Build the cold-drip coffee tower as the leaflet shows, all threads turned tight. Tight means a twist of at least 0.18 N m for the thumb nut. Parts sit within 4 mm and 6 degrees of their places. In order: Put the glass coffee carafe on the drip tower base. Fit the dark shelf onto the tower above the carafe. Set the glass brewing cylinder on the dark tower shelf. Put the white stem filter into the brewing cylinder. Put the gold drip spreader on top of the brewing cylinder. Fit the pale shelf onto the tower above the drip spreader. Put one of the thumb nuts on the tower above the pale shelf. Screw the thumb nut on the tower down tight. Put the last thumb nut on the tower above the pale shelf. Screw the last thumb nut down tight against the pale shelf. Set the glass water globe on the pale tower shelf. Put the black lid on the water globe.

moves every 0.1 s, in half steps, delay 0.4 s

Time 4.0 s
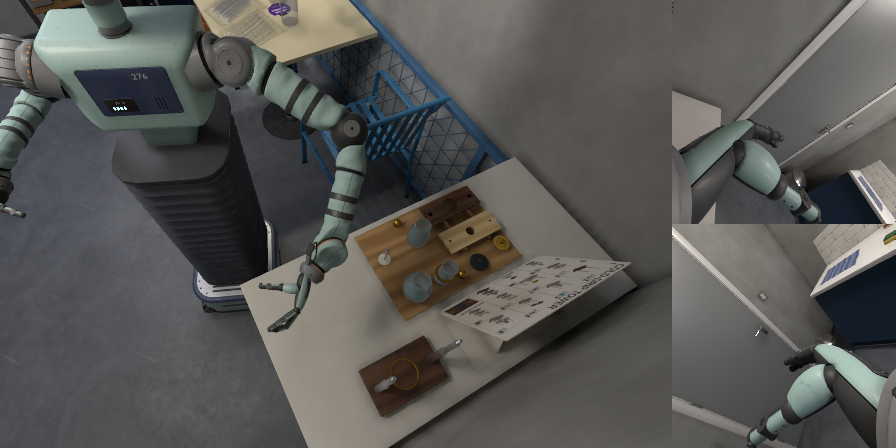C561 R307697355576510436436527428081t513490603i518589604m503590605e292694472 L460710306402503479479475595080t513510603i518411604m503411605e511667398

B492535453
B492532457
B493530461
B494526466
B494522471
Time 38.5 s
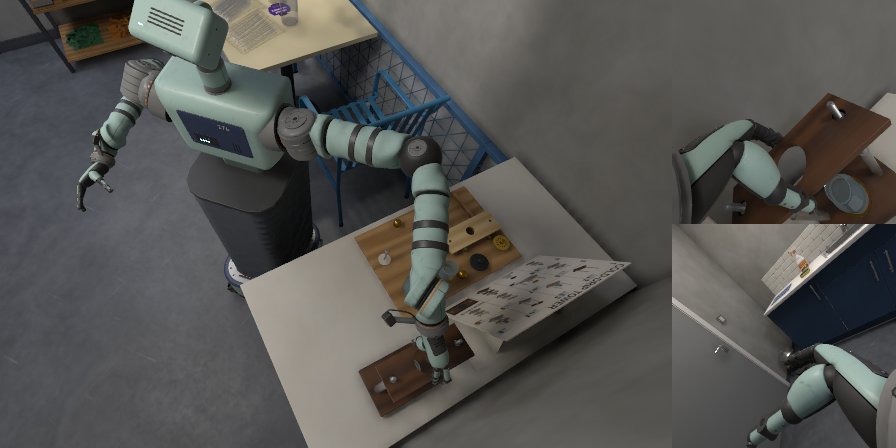C561 R325732394548510413414528456081t513490603i518589604m503590605e345717512 L549713279497600498455501589075t513503604i518415606m504416605e544655374

hold
L499502502
L499510502
L499520502
L499530502
L499538502
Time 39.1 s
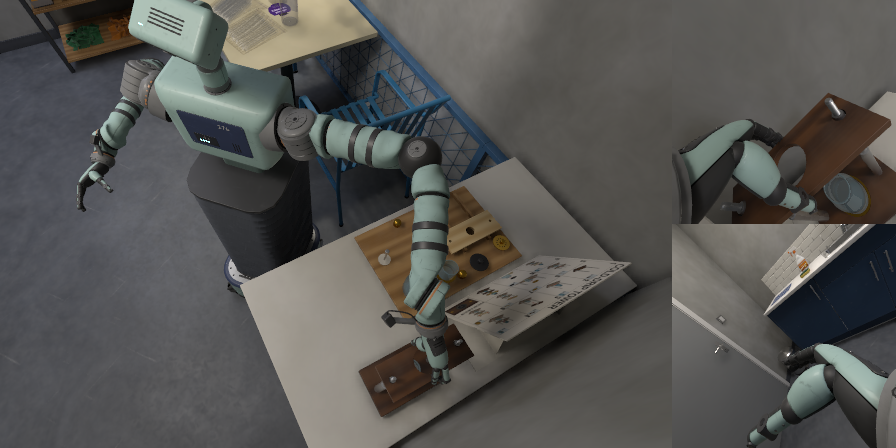C561 R325732394548510413414528456081t513490603i518589604m503590605e345717512 L549714279497600498455501589075t513503604i518415606m504416605e543655374

L497540501
L499542502e493502486
L499542502t503465498
L497538501
L499538502
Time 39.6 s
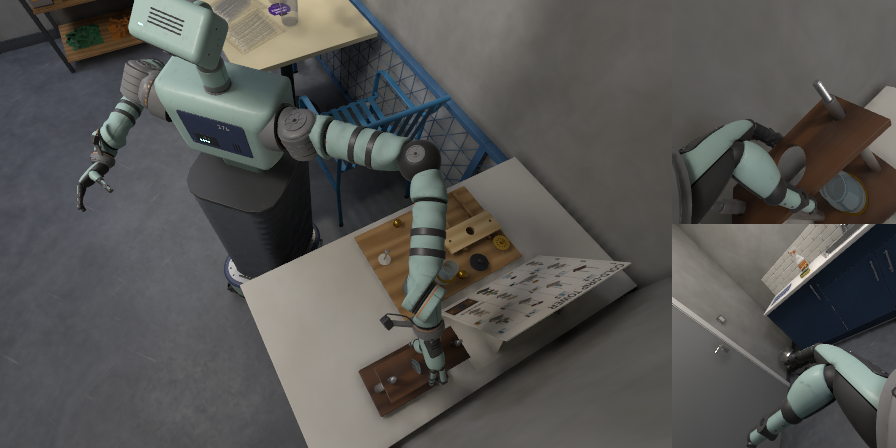C561 R325732394548510413414528456081t513490603i518589604m503590605e345717512 L549723279497600498455501589075t513503604i518415606m504416605e543656371

L499530502
L499520502
L497512501
L499504502
L499498502
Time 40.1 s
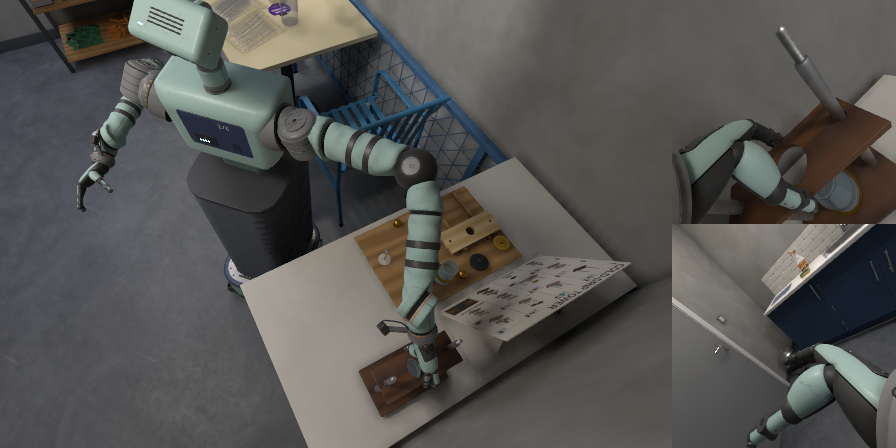C561 R324732394548510413414528456081t513490603i518589604m503590605e345717512 L549735279497600498455500589075t514504604i518415606m504417605e541658367

hold
hold
L499498502t501482501i499512502m500507500
Lt499500500i500501500m500501500
Lt500501500i500499500m500499500
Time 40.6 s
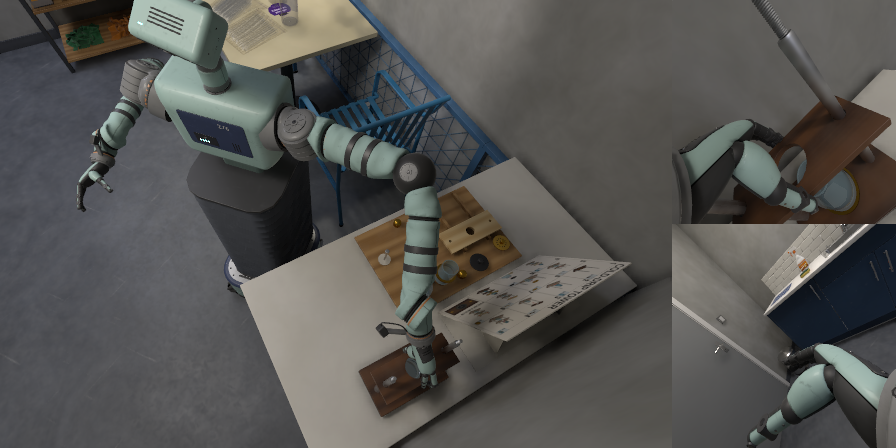C561 R324732394548510413414528456081t513490603i518589604m503590605e345717512 L549738279497600498455501589075t514504604i518415606m504417605e541659366

L499494502t500502500i500499500m500498500
L499484502t500501500m500498500
L499474502t500501500m500497500
L499464502t500502500m500497500
L497458501t500503499i500499499m500497500
L497462501i500498499
L499472502
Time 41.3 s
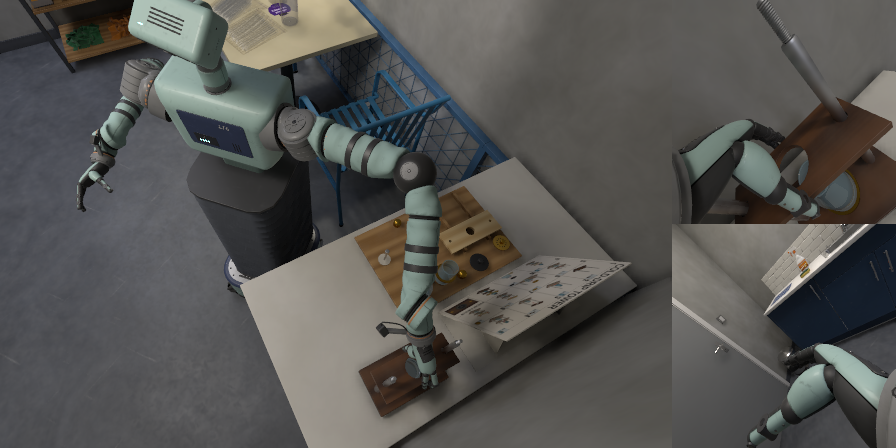C561 R325732394548510413414528456081t513490603i518589604m503590605e345717512 L550735279497600498455501589080t513507604i518414605m504414605e541659367

L499484502i500496499
Lt499501500
hold
hold
hold
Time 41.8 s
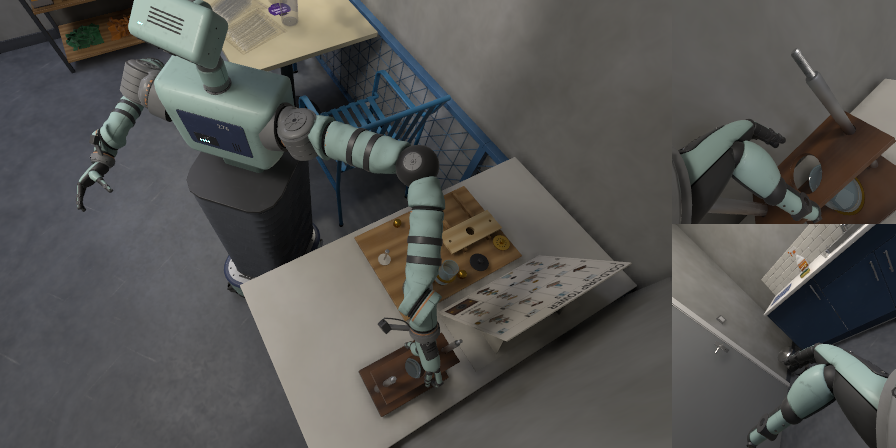C561 R324732394548510413414528456081t513490603i518589604m503590605e345717512 L549728279497600498455501589080t513510603i518415606m504411605e542657370

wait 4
Le505510504
hold
Le508514508
Le510518508
hold
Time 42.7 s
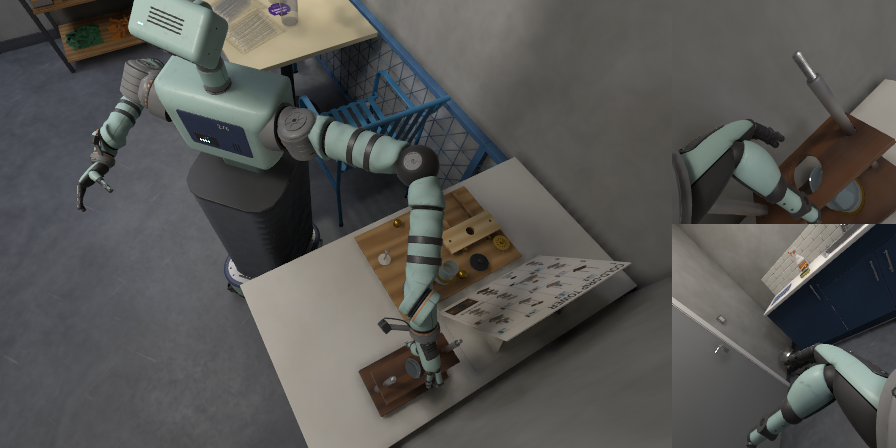C561 R324732394548510413415528456081t513490603i518589604m503590605e345717512 L549728279497600498455501589080t512511603i518412605m504411605e543658370

Le507516505
Le508520508
Le508520508
Le508522508
Le508522508
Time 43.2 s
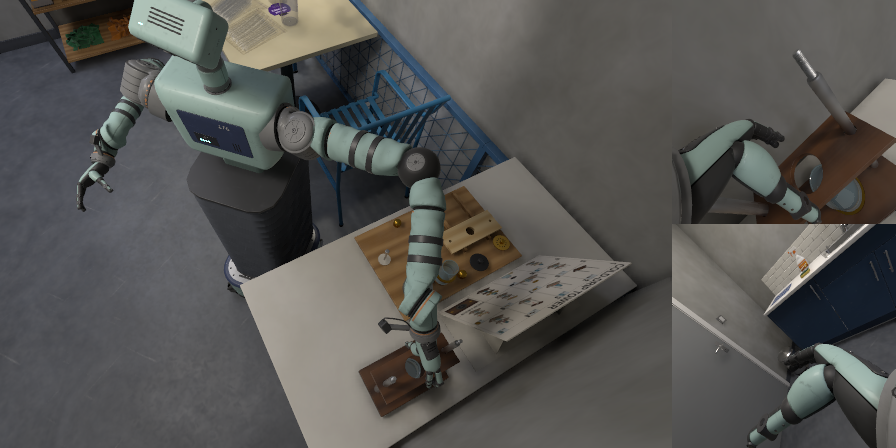C561 R325732394548510413414528456081t513490603i518589604m503590605e345717512 L549728279497600498455501589080t512511603i518412605m504411605e544662371

Le508526508
Le508530508
Le508538508
Le510548508
Le506562507
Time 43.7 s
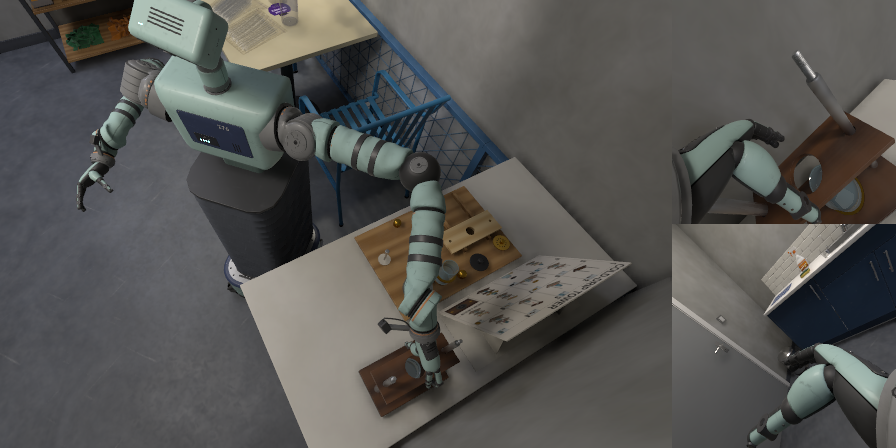C561 R324732394548510413414528456081t513490603i518589604m503590605e345716512 L549728279497600498455501589080t512511603i518412605m504411605e546668373

Le501570503
Le497564503
L499496502
hold
hold
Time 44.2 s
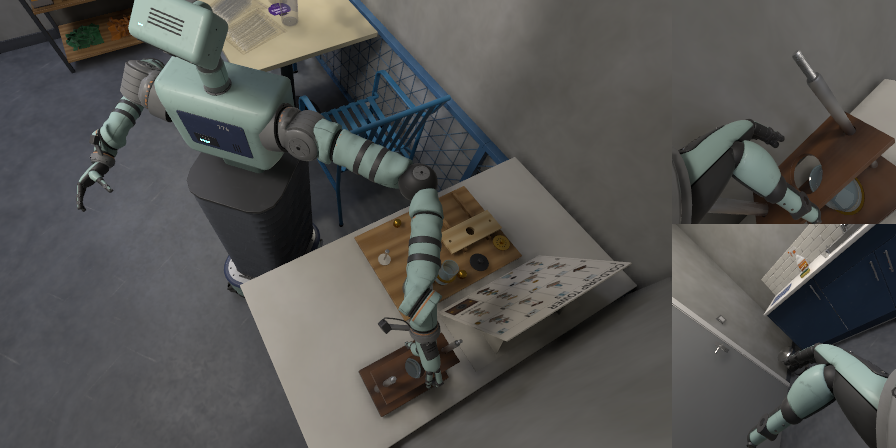C561 R325732394548510413415528456081t513490603i518589604m503590605e345717512 L549728279497600498455500589080t512511603i518412605m504411605e548683375

L494492519497494503500t500496501i500501500m500501500
L490486539493488506500t500490502i500507501m500506500
L490482561491484507500t500491501i500510501m500511500e530464564
L491480579490478509500t500493501m500510500e531474576
L497482592489474511500t500496500m500505500e529506592
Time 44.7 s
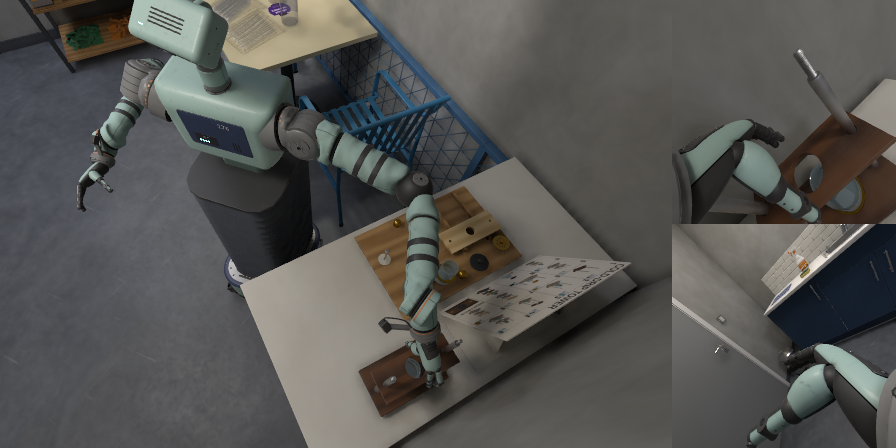C561 R324732394548510413415528456081t513490603i518589604m503590605e345717512 L549728281496600497453501588080t512510603i518412605m504411605e549686377

L507484598486472512500i500499499m500502500
L526492599485470511500t500497500m500501500
L540502597486470512500t500488501i500505501m500505500
L551510591486470512500t500497500i500501500m500501500
L558518585486468512500t500491500i500506500m500503500
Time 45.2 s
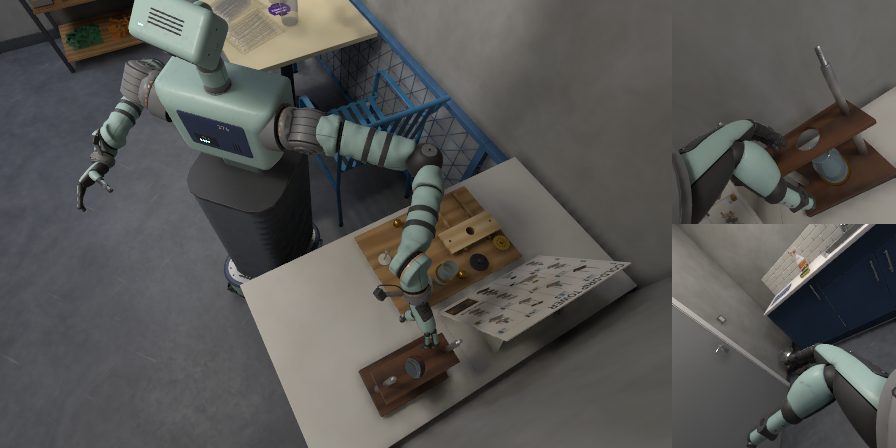C561 R324732394548510413415528456081t513490603i518589604m503590605e345717512 L548724302490598484435506576066t513500605i518422606m504421605e556685399

L562528580486468512500t500506499i500498499m500498500
L564534574486470512500
L566538571486472512500
L567540569487470510500t500503500
L564542565487470510500
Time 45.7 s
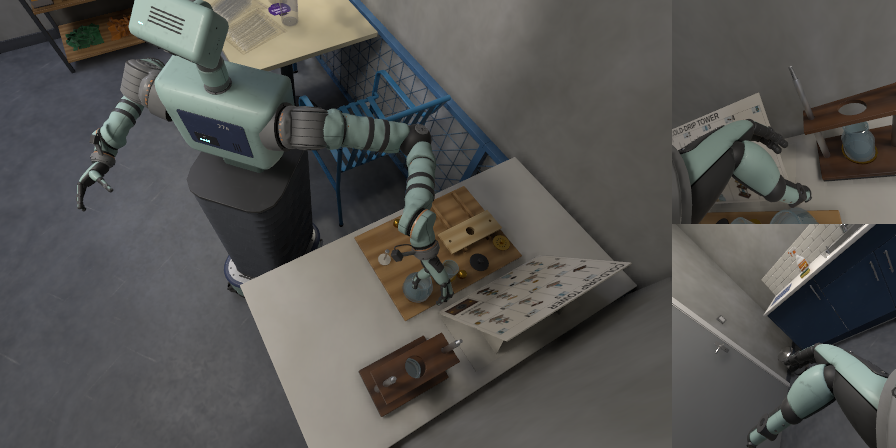C561 R325732394548510413415527456081t513490603i518589604m503590605e345717512 L562728326486593466415507553055t513492605i518426606m504424605e554699427

L559544561487474510500
L548544550490478509500
L537540537493482506500
L523532523497488503500
L511522511497494501500
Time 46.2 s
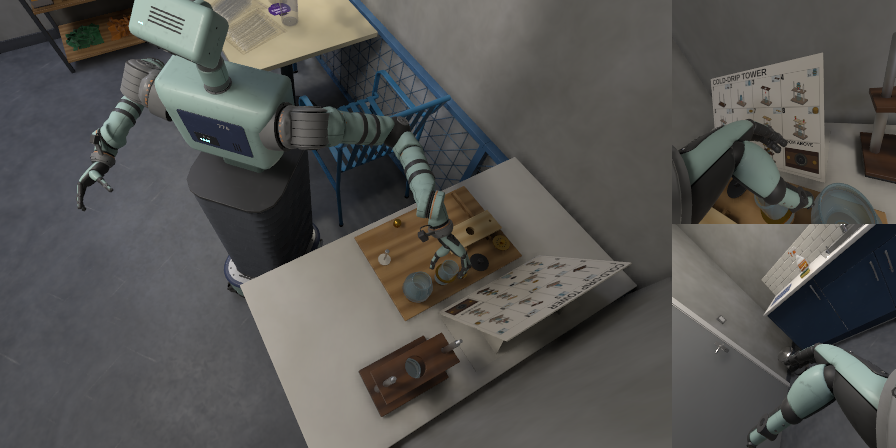C561 R325732395548510413414527456081t513490603i518589604m503590605e345717512 L581739345488586451404502528064t512499605i518423605m504422605e543711444

L503510503
hold
hold
hold
hold
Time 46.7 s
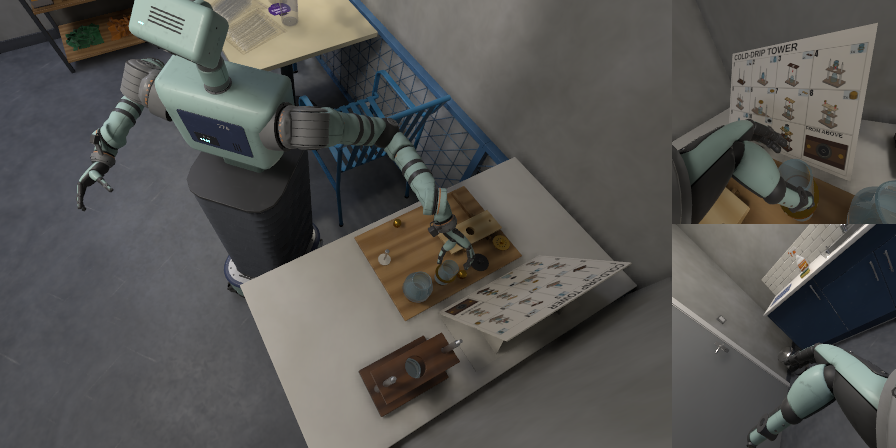C561 R325732394548510413414527456081t513490603i518589604m503590605e345717512 L587747351490583446402500518064t512499605i518423605m504422605e538716447

L500498496
L500498494
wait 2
L498496499
hold
L498502499
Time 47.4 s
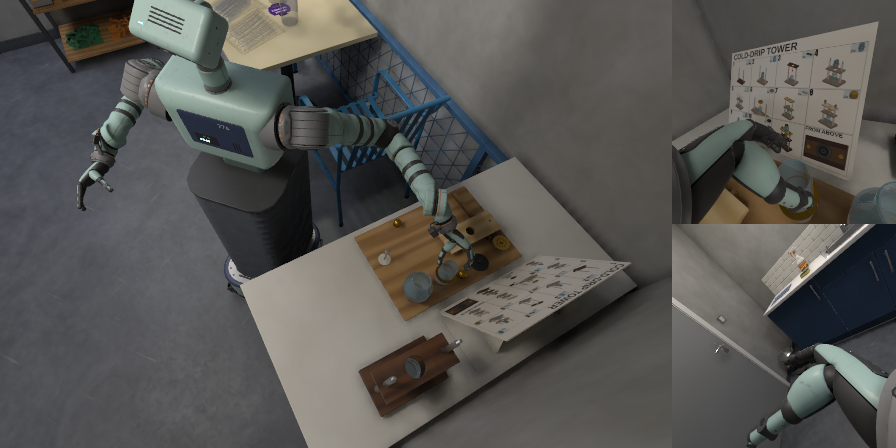C561 R325732394548510413414527456081t513490603i518589604m503590605e345717512 L587747350490583446402500518064t512499605i518423605m504422605e539716447

L496512498
L496522498502498501500t500496500i500505500m500505500
L498532499
L498534499t500496500i500505500m500505500
L498524499t500496500i500505500m500505500
L498514499t500496500i500505500m500505500
Lt500496500i500505500m500505500
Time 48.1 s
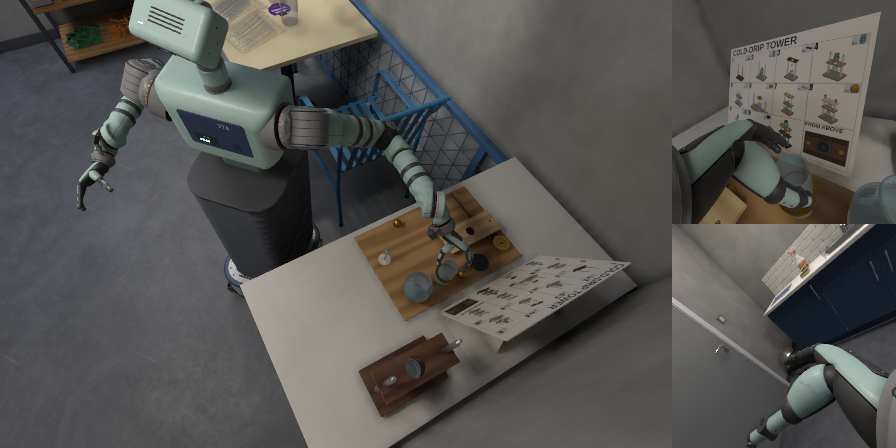C561 R325732394548510413414527456081t513490603i518589604m503590605e345717512 L587752351490584446402499517058t513497605i518426605m504426605e537719446

Lt500496500i500505500m500505500
Lt500496500i500505500m500505500
Lt500501500i500501500m499500500
Lt501489499i500506499m500503499
Lt501477496i499513498m500506498
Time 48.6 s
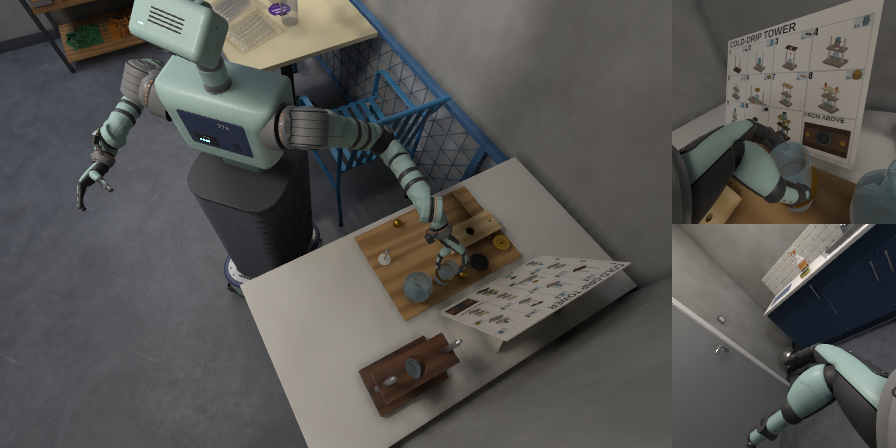C561 R325732394548510413414527456081t513490603i518589604m503590605e345717512 L587756351490584446402500517047t513492605i518432605m504432605e536721445

L498494499t502468493i499519496m500510497
L498486499t502470493
L500476496t503469492i500521495m500512497
L501464492
L503452482
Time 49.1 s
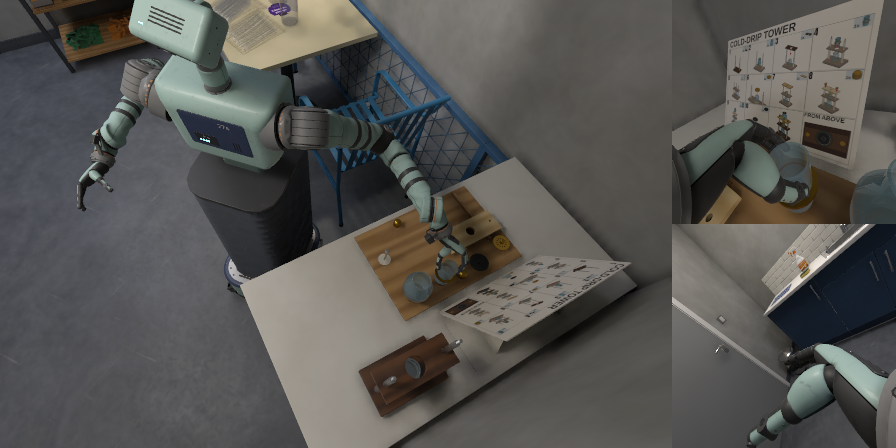C561 R325732394548510413414527456081t513490603i518589604m503590605e345717512 L587756351490584446402499517043t512489604i517434605m503433605e536721445

L503444467500498500500
L501438451
L498430436501498498500
L490426431501496498500
L477428430498496499500e534470438
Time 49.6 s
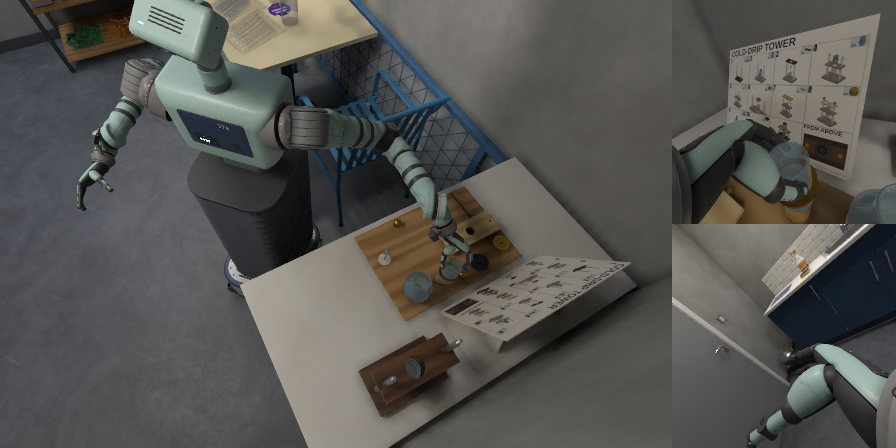C561 R325732395548510413414527456081t513490603i518589604m503590605e345717512 L588746347490584446401499517042t513489604i518435605m503434605e540717443

L464428431e532466439
L454430433500498500500
L444434436500498500500
L438438440500498500500
L433444442500498500500
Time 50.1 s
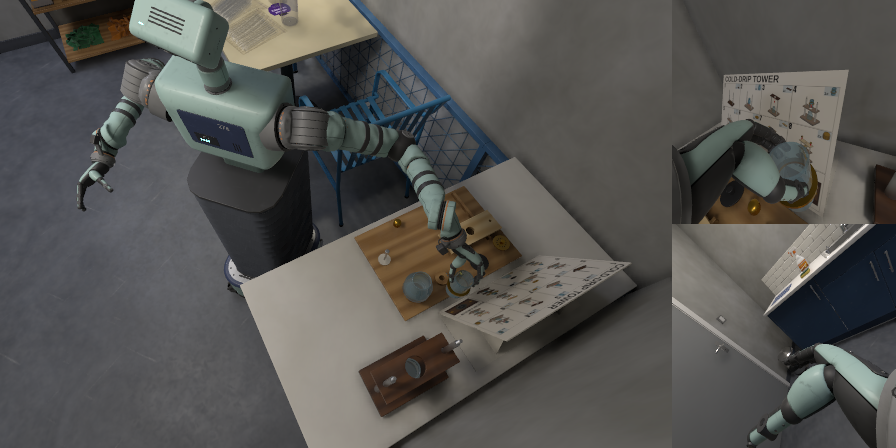C561 R325732394548510413414527456081t513490603i518589604m503590605e345717512 L584727328492584446401500514042t513489605i518435605m503434605e550709427

L428448440
L426454439500498500500
L426460437
L431470432
L438482425
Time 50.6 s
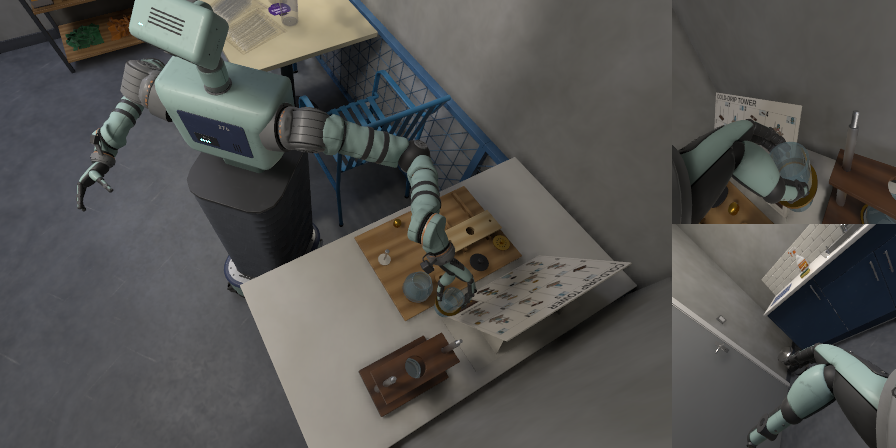C561 R325732394548510413414527456081t513490603i518589604m503590605e345717512 L566712311493584446401500512042t513489605i518435605m503434605e555699408

L454498423
L474512427
L491522438
L503528451
L504528469
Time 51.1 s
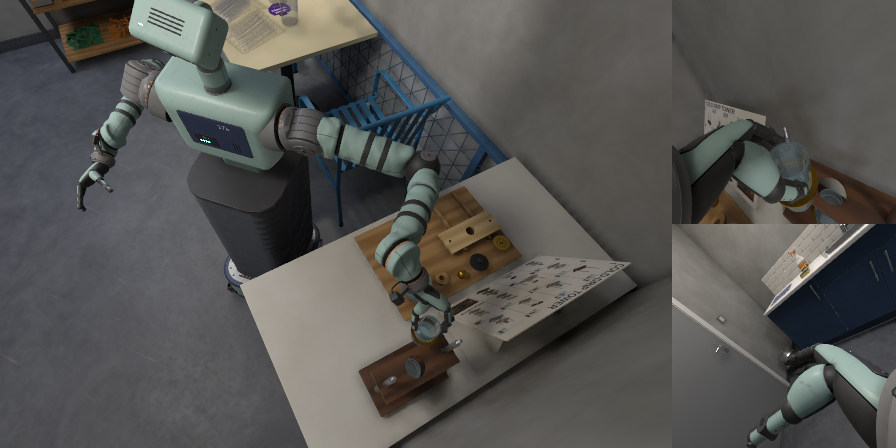C561 R324732394548510413414528456081t513490603i518589604m503590605e345717512 L549707291494584446401500511042t513489605i518435605m503434605e553683387

L502524486
L499516497
hold
hold
hold
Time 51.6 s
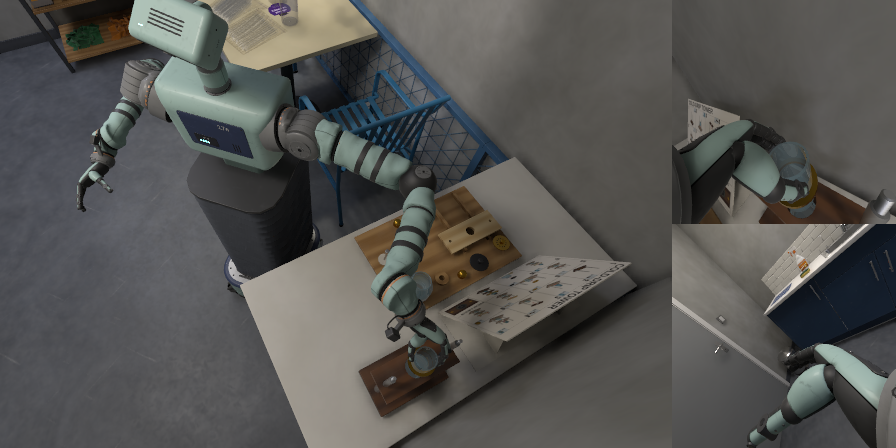C561 R325732394548510413414528456081t513490603i518589604m503590605e345717512 L549714279494584446401500511042t513489605i518435605m503434605e549685377

hold
L499496502500498500500
hold
L498498499501500503500
L498500499502500505500
L500504500504500506500t502470492i498521495m502512498
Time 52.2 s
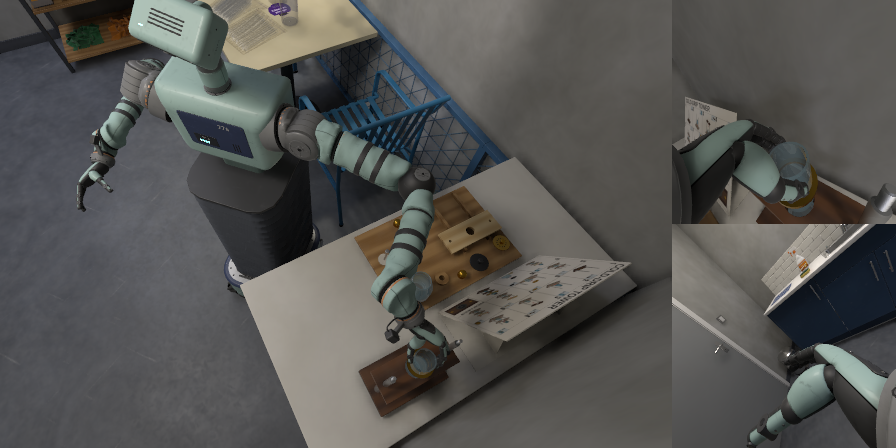C561 R325732394548510413414528456081t513490603i518589604m503590605e345717512 L549715279494584446401500511042t513489605i518435605m503434605e549685377

L500508500
L499514502
L499520502500500500500
L499528502
L497538501
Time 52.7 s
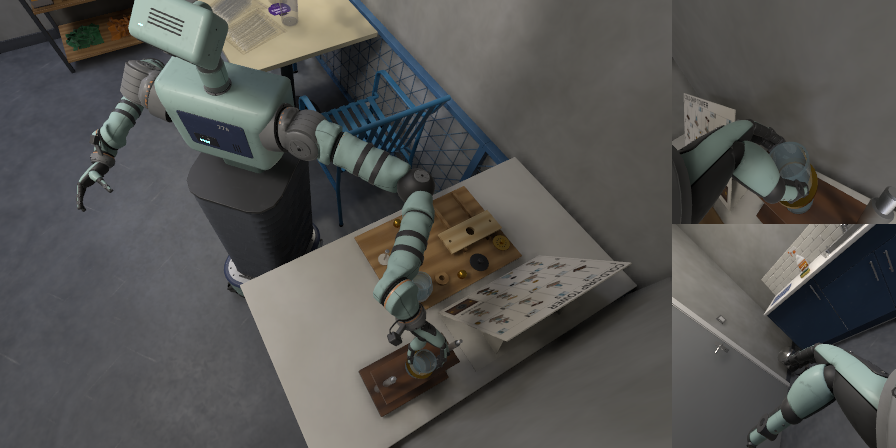C561 R325732394548510413414528456081t513490603i518589604m503590605e345717512 L549717279491585448401496510042t513489604i517434605m504434605e548686376

L494546498
L494546493
L494536489
L491528490
hold
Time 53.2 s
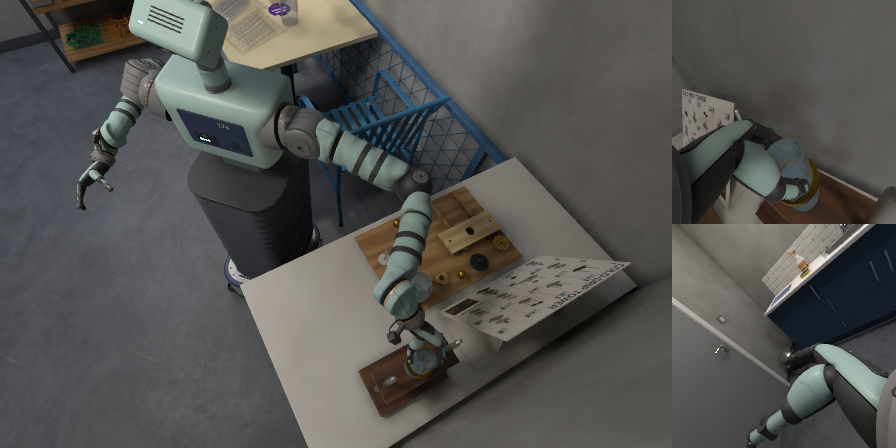C561 R325732395548510413415527456081t513490603i518589604m503590605e345717512 L550723281492584447401496510041t515487604i517433605m505432605e548690377

L493528491
hold
hold
L493518491
L493508491
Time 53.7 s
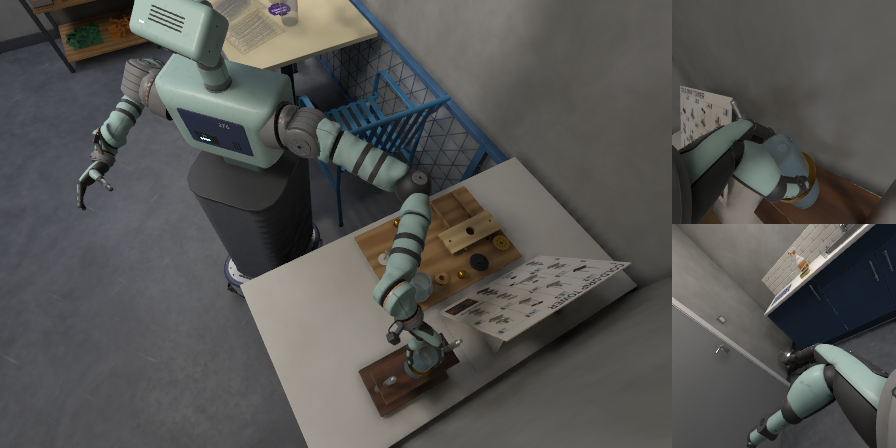C561 R324732395548510413415527456081t513490603i518589604m503590605e345717512 L550724281491584447401496510041t518486604i517433605m505432605e548691377

L492496492
L495486496
L496474498t500472493m499514497e504476502
L498466504t502471493i500520496m499513497e504476502
L500474506
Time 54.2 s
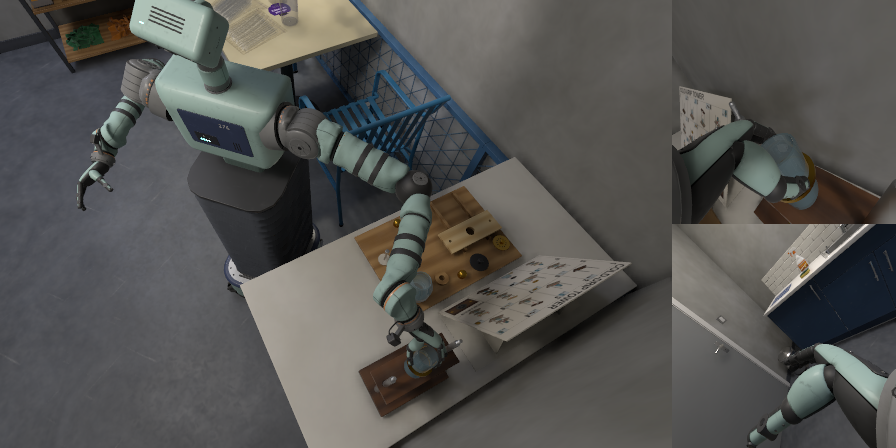C561 R325732394548510413414527456081t513490603i518589604m503590605e345717512 L550724280491585448401496510041t516486604i517433605m505432606e548690377

Lt503469492
hold
hold
hold
hold
